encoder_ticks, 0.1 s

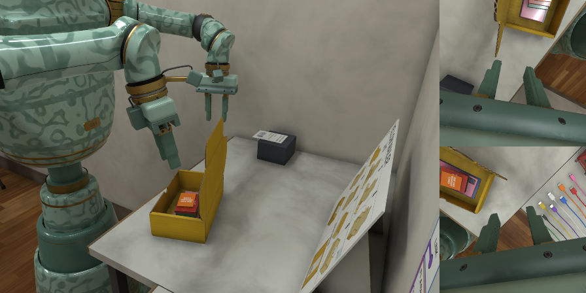R joints 86 41 -84 105 107 -99 43, 494 -161 1056, 20 9 -98, 76 -64 10, 40. L joints 81 43 -84 106 114 -105 17, 445 178 1017, 0 -6 -100, -98 -19 1, 35. Torso joints 406. Base. Camera 786 -617 1335, -35 83 -43, 92 39 1
3026,2514,1088,3240,3260,924,2542,40,2966,2535,1090,3259,3344,855,2241,35,406,0,0,2048

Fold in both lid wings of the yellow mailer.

3024,2460,1072,3182,3339,863,2392,40,2933,2510,1115,3174,3306,892,2159,35,406,0,0,2048
